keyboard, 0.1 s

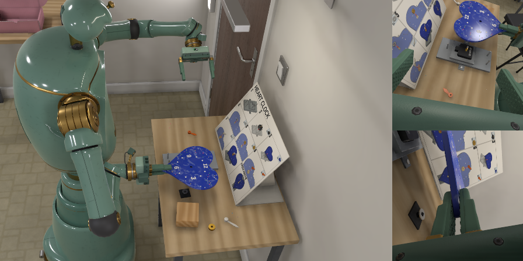R -21 1156 992, 99 1 16, 1 -100 0, 8. L 79 969 1330, 18 56 -81, -97 -1 -23, 110. Base. Camera 1252, 5 69 72, 100 -7 0

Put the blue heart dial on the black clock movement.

R> d2 f2 w22 x7
